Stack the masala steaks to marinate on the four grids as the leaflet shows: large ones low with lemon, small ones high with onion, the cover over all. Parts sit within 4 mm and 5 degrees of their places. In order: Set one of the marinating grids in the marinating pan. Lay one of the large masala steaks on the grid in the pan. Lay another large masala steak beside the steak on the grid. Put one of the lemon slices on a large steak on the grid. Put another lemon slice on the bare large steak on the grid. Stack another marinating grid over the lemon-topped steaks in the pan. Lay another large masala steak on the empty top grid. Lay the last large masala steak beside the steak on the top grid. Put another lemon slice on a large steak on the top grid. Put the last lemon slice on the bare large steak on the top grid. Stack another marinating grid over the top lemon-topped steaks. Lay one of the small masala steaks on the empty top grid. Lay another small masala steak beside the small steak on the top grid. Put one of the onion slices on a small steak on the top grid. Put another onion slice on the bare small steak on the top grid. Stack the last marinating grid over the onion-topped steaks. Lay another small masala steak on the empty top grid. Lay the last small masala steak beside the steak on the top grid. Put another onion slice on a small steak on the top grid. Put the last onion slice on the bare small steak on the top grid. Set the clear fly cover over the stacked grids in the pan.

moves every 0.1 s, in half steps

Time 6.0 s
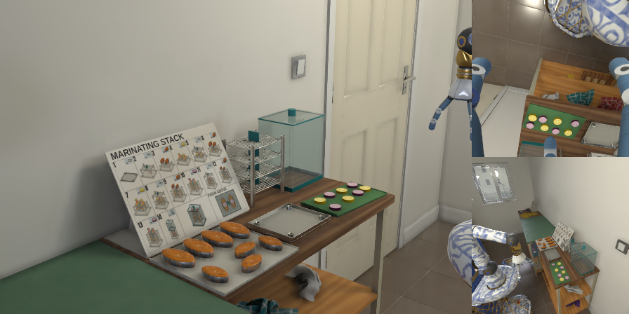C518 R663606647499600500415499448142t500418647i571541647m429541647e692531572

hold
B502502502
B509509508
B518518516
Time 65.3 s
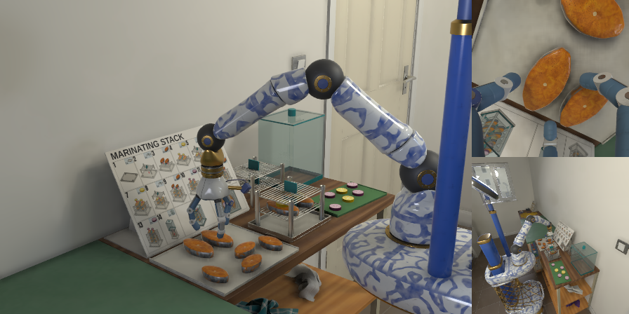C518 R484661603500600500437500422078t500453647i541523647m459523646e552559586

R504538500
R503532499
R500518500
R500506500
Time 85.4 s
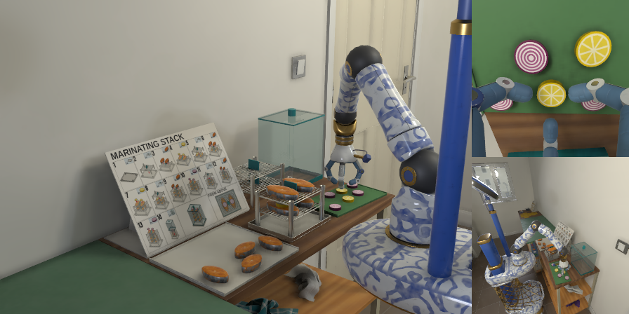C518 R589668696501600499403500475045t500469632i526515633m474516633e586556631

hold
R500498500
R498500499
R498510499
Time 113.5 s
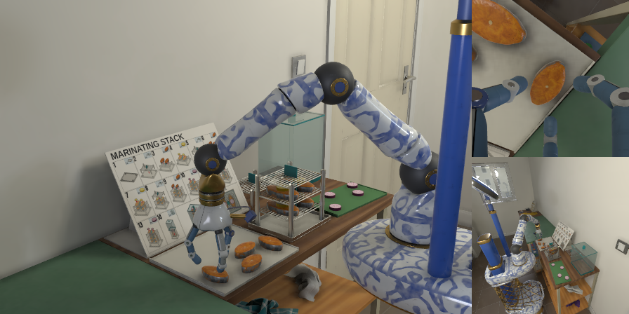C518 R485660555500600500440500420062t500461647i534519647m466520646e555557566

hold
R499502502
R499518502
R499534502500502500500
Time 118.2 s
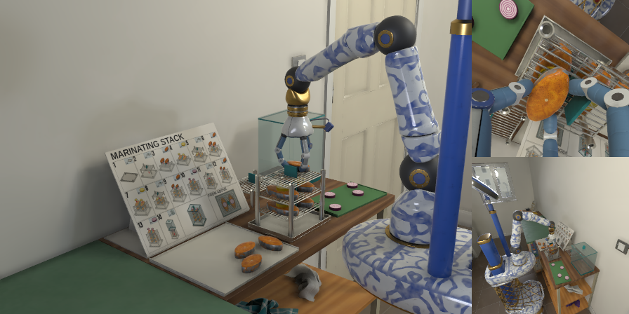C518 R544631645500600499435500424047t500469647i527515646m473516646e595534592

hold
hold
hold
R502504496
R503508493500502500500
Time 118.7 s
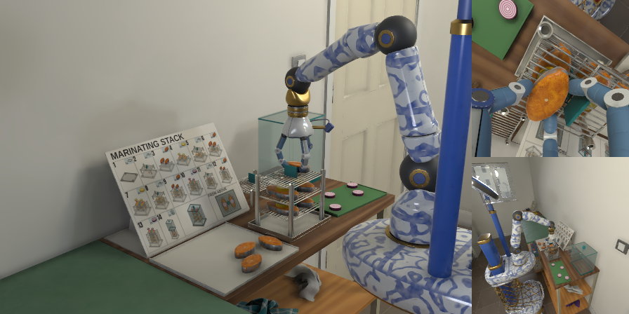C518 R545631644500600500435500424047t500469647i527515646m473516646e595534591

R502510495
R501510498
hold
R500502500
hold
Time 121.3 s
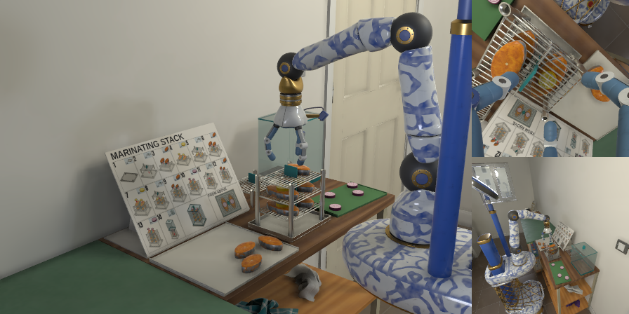C518 R536619625500600501448501415083t500450647i543525646m458524646e602532585

R454524398498478499500
R455528400497476501500
R456532403497476501500
R457540406499478502500
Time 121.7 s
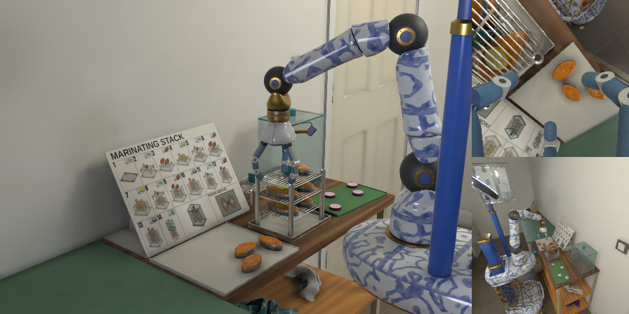C518 R526626604501600500463500407083t500450647i543525646m458524646e599532583

R458548408499478502500
R459556411499478502500e455512484
R462562414499478502500
R464570420497478501500
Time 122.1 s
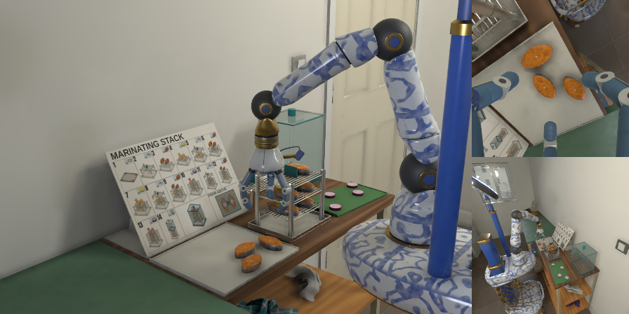C518 R518638585500600501479501402083t500450647i543525646m458524646e589535580

R466576425497478501500
R468578430499478502500
R471576434499478502500
R477568450499484502500
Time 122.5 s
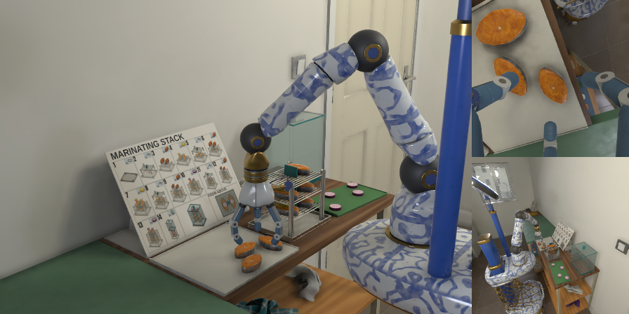C518 R511655571501600500495500400083t500450647i543525646m458524646e575541576

R484556468499490502500
R492532483
R498510495499498502500
hold
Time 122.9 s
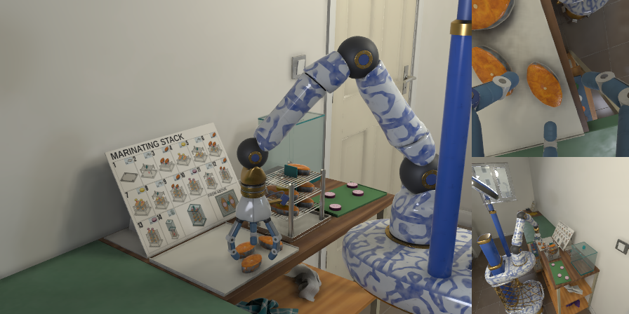C518 R509660568500600500498500400083t500450647i543525646m458524646e570544575

hold
R503518503
R505534504500502500500
R503538503
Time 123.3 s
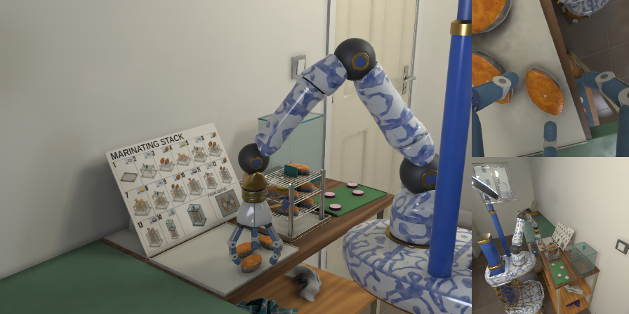C518 R510665568500600500497500400083t500450647i543525646m458524646e568545575

R502532501
R502520501
hold
hold
hold
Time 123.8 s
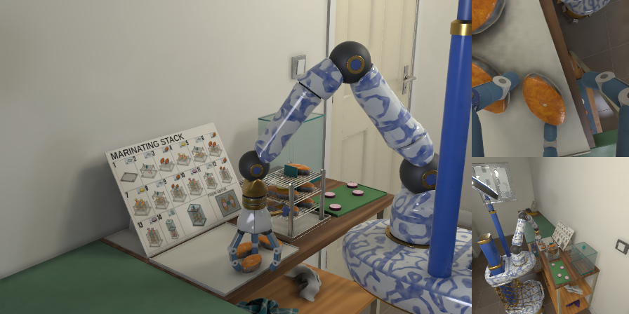C518 R510668568500600500497500400082t500450647i543525646m458524646e565547575

Rt500503500i498499500m503499500
Rt500505500i496498500m504497500
Rt500505500m504497500
Rt500505500i496497500m504497500
Rt500505500i496497500m504498500
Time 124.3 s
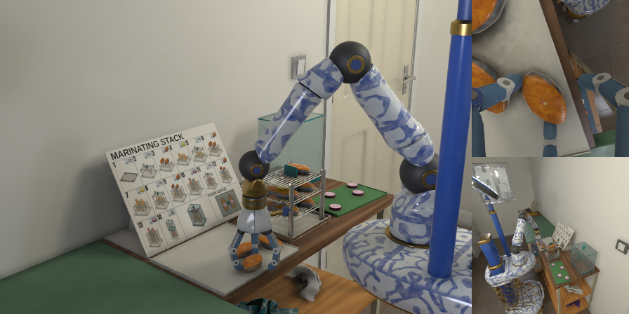C518 R510668568500600500497500400073t500456647i539522646m462522646e565547575

Rt500505500i496498500m504498500
Rt500505500i496498500m504498500
Rt500506500i496498500m504498500
Rt500506500i496498500m504498500
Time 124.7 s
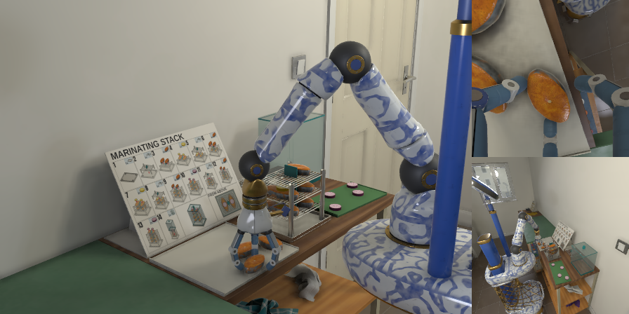C518 R510668568500600500497500400064t500461647i535520647m465520646e565547575

Rt500500499i496498500m504498500
Rt500498500i496498500m504498500
Ri496498500m504498500
Rt500499500i496497500m504498500
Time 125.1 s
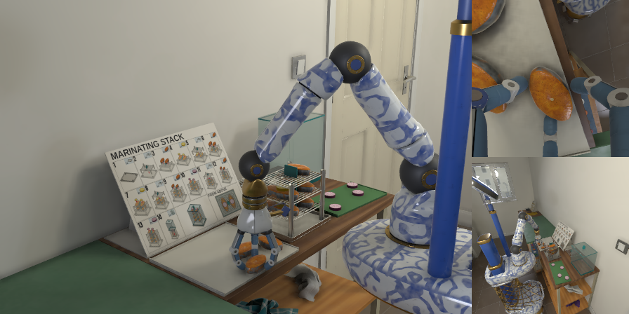C518 R510668568500600500497500400057t500461647i530518647m469518647e565547575

Ri496497500m504498500
Ri496498500m504498500
Ri496498500m501499500
Rt500503499i497499499m503498499
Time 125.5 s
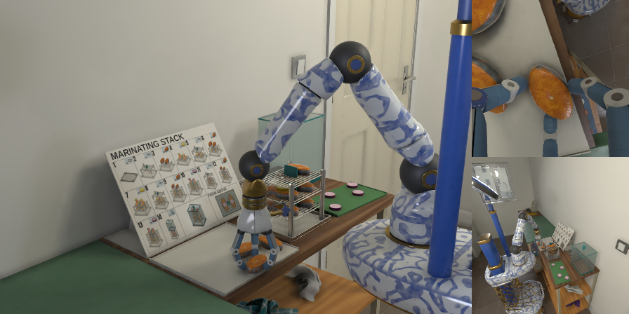C518 R510668568500600500497500400053t500461647i527515647m471516647e565547575

Rt500506499i493496498m507496498
Rt500507499i492496497m509495497
Rt500507499i491495497
hold
hold
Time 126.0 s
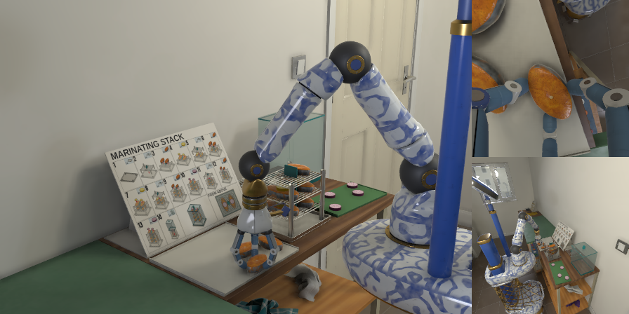C518 R510668568500600500497500400048t500465646i526515646m473514646e565547575

Rm508498498
hold
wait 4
R500496500
R501478503500502500500
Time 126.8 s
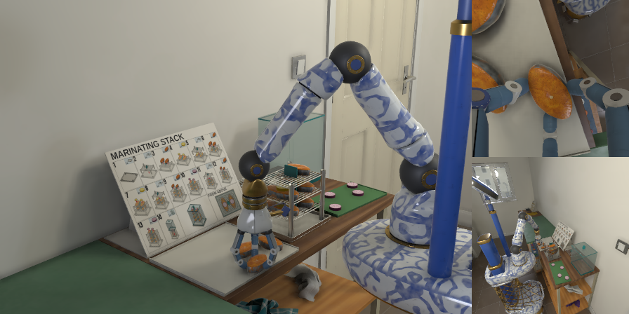C518 R510668568500600500497500400048t500465646i526515646m474515646e566547575

R503458508500506500500
R506448516500518500500
R507446523500530500500
R510446527500536500500i491496497m508499498
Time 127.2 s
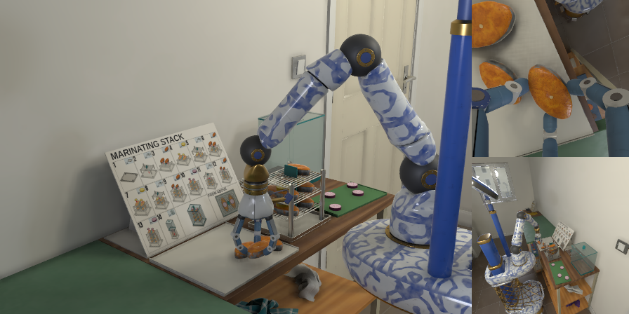C518 R511658571500600500485500401048t500465646i526515646m474515646e572542576

R511446529500538500500
R511446529500538500500
R509446528500538500500
R510446531501538498500
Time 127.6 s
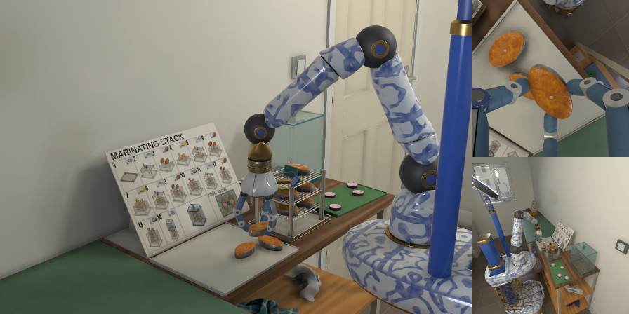C518 R513647577499600500458499409048t500465646i526515646m474515646e581538577

R510448531501538498500
R511450534501538498500
R512452536500538500500
R512456541500536500500
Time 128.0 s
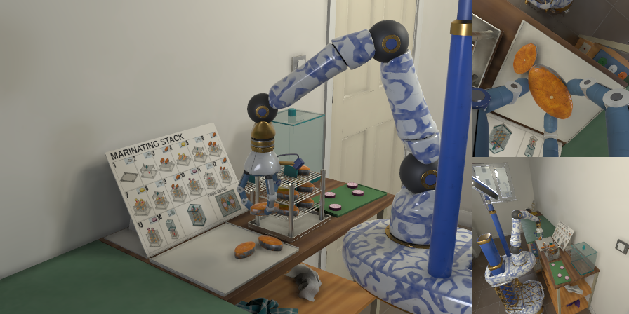C518 R516636584499600500434499425048t500465646i526515646m474515646e588535579

R515460544500536500500
R518466548501538498500
R519472550501538498500
R517478554501538498500
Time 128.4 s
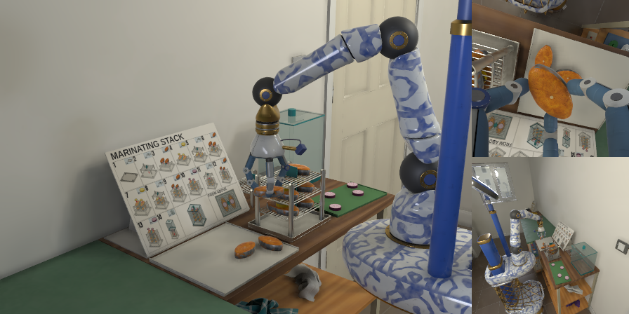C518 R520629594500600500416500446048t500465646i526515646m474515646e593534580

R518484557500538500500
R520490557500538500500
R520494557500536500500
R520498557501536498500
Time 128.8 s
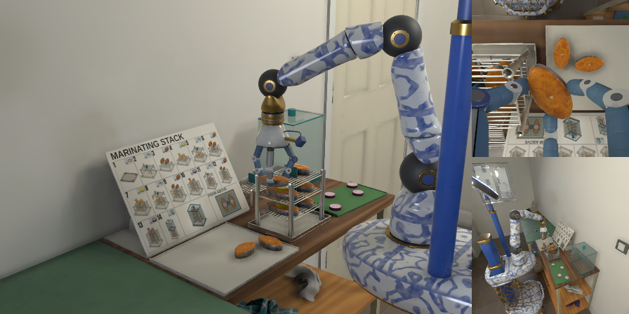C518 R524626607499600500404499471048t500465646i526515646m474515646e595533582

R520500557501538498500
R520500557502538501500
R519502559502538501500t500503499i491497497m507499499
R520504557500536500500
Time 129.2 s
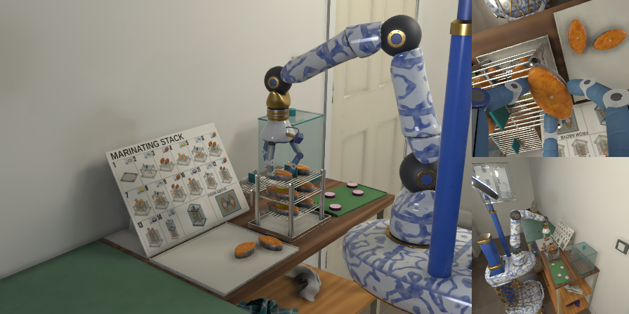C518 R528626619499600500400499499048t500465646i526515646m474516646e595533584

R518506557500536500500
R516514542501526498500i490496497
R510522527503514499500
R505518513502506501500e488502497
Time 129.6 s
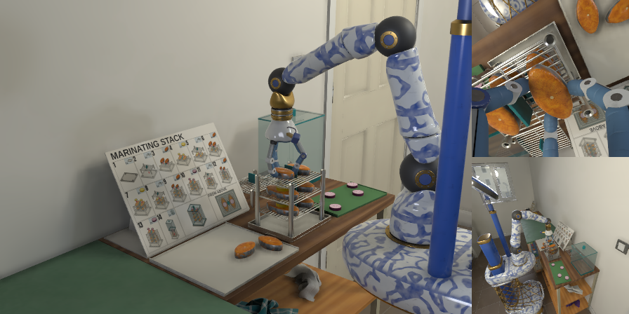C518 R532630628500600500402500518048t500465646i526515646m474516647e593534586

R502506505
R500500500500500500500m508499498
hold
R502500501
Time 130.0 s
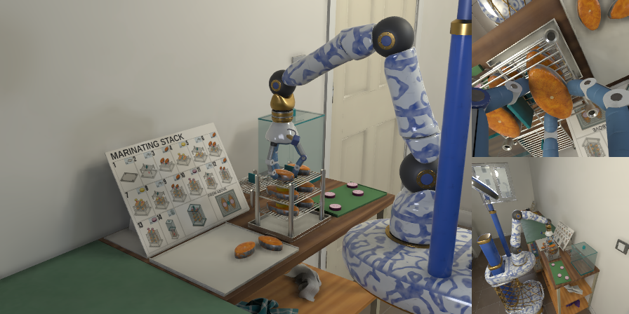C518 R532631629500600500402500519048t500465646i526516646m474516647e592534586

R503502508
R506506516500502500500
R503508512
R502510505
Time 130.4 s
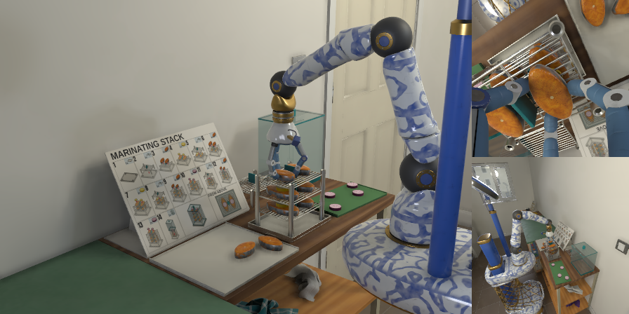C518 R533632631500600500402500520048t500465646i526516646m474516647e591535586

hold
Ri490497497
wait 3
Rt500502500i493497498m506499498
Rt500501500i498499500m502500500
Rt500499500i501500500m499500500
Rt500499500i501501500m499501500
Rt500498500i501501500m498501500
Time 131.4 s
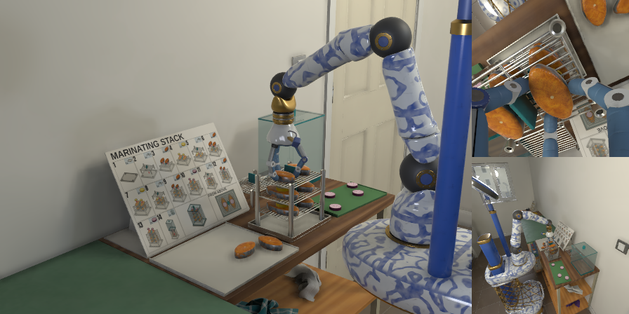C518 R533632631500600500402500520051t500464646i528517647m472516647e591535587

Rt500497500i502501500m498502500
Rt500495500i503502500m496503500
Rt500497500m497502500
Rt500499500i505503500m495502500
Rt500501500i504502500
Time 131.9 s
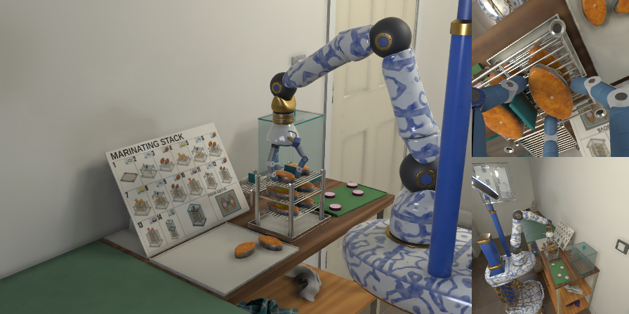C518 R533632631500600500402500520059t500460646i531519647m469519647e591535587

R500496500
R500480500
R500462500
R500450500
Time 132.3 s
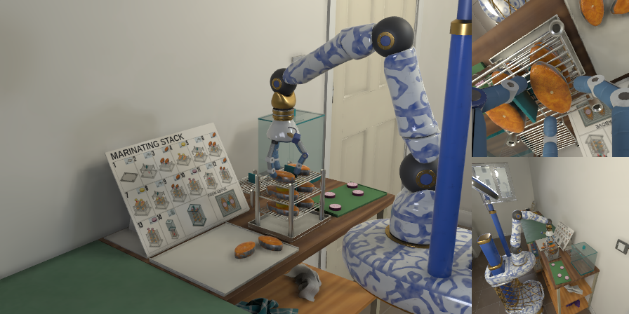C518 R533628631500600500402500520063t500461646i534520647m466520647e593534586

R500448500
R500466500
hold
hold
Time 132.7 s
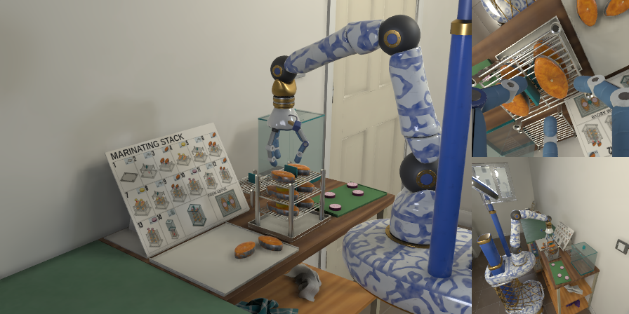C518 R533621631499600500402499520063t500461646i534520647m466520647e595533586

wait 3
Rt500497501i502501500m498501500
Rt500487504i511506503m489506503
Rt500473504i524513503m476514503
Rt500466501i529516501m471517501
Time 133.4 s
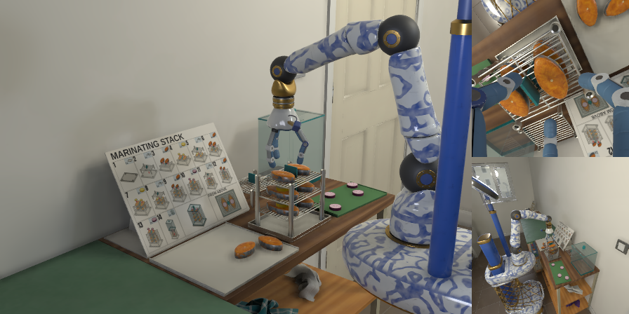C518 R533621631500600500402500520076t500454649i540523649m460523648e595533586

Rt500472497i527516497m473516497
Rt500483496i517510496
Rt500490497
hold
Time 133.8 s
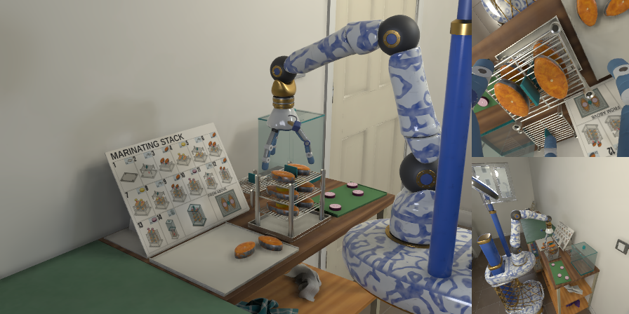C518 R533621631500600500402500520142t500420647i570540647m430540647e595533586

hold
R519496526t500504501i499499500m501499500
R539492553t500514500i494496500m506496500
R558490575t500513500i489494500m510494500
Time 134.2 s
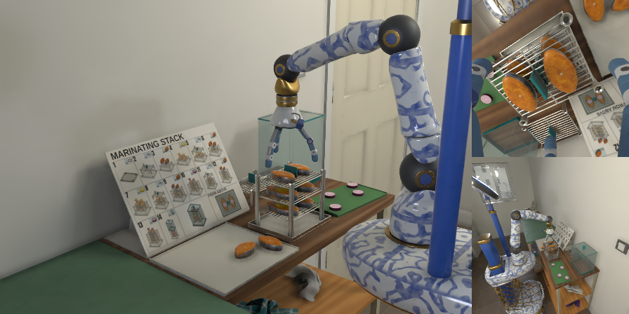C518 R535621635500600500402500520142t500419647i570540647m430540647e596533587

R564488582t500510500i490494500m510495500
R569488589t500506500i490495500m509495500
R569494589t500506500i490494500m509495500
R568508586i490494500m509494500
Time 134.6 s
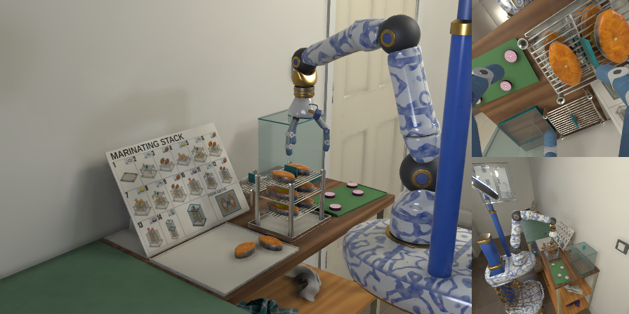C518 R551619654499600500402499520115t500434647i556532647m444533647e597534591

R567526584501500498500t500505500i490494500m509495500
R560548576t500506500i490494500m509495500
R551568567t500508500i490494500m509495500
R545584556t500508499i490494498m510494499
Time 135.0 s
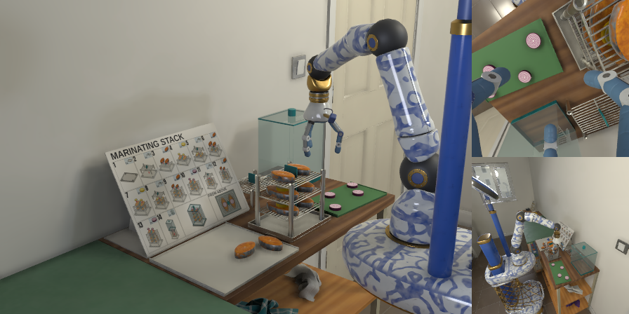C518 R563626669500600499402500520095t500440647i545526647m453527647e591537600

R536594547t500508500i490494494m510494497
R532600541502498501500t500508500i490494490m510494493e461534552
R531602538t500509500i489494488m510494489
R531600538t500510496i496498494m510494488
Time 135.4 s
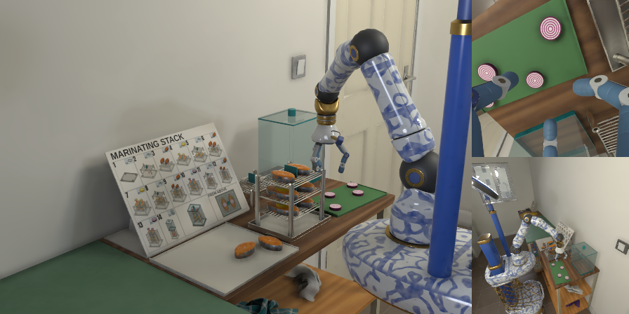C518 R572648680500600499402500519065t500451647i531518638m467519641e583544612

R530596536t500512492i496498495m504498494
R521582527t500512489m503498496
R514562517t500511492i499499499m501500499
R505536509t500506500i496498497m505497497
